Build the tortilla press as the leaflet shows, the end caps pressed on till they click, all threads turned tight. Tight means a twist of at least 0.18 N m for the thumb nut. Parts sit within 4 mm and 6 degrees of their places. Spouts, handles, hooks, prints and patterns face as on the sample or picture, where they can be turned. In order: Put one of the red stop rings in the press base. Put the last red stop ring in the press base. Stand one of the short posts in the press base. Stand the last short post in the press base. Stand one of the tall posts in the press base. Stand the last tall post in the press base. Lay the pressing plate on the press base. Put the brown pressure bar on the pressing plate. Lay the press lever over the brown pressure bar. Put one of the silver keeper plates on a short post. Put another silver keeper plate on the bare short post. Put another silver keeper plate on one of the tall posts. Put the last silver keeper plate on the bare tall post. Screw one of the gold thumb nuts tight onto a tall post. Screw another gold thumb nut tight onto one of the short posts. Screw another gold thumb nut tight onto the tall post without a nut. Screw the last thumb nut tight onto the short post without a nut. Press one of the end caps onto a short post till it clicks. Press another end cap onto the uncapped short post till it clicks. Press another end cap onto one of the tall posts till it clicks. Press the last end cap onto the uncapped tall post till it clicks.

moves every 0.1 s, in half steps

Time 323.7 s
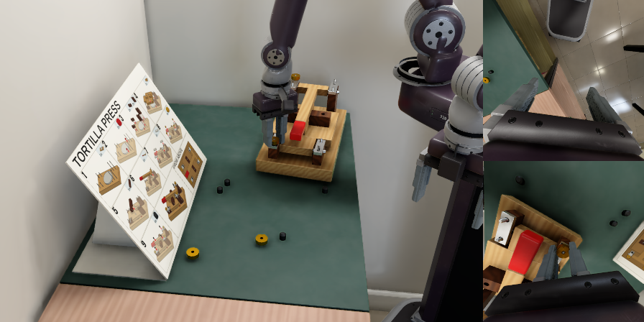C534 R518663519499600500410500457024e543541516 L585637421500600501573501432094e628526433

R504496499500626502500
R504496499498624502500
R504496499498624502500
R504496499500624502500
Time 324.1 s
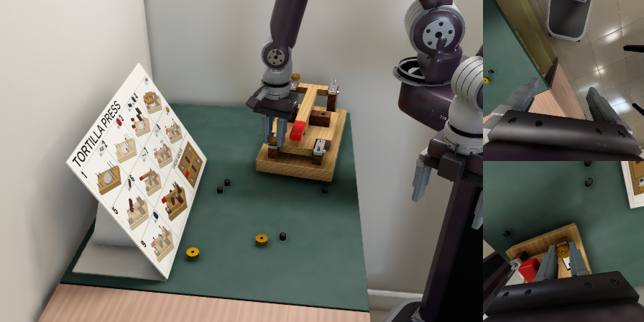C534 R518663519499600500416499554024e543541516 L585637421500600501573501432094e628526433

R502496500500626500500
R502496500500622500500
R502496500500604500500
R502496500500580502510
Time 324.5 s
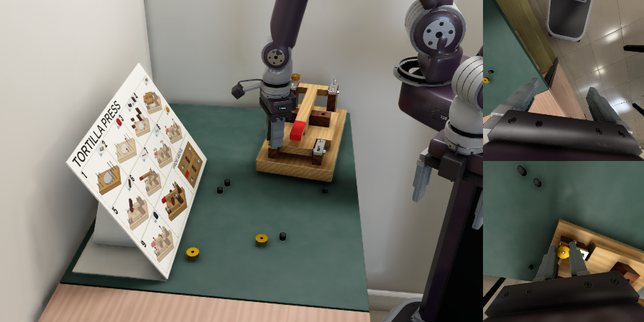C534 R518663519499600500479500598024e543541516 L585637421500600501573501432094e628526433

R502496500500546502508
R504498499500518500500
hold
R502498500500494500500
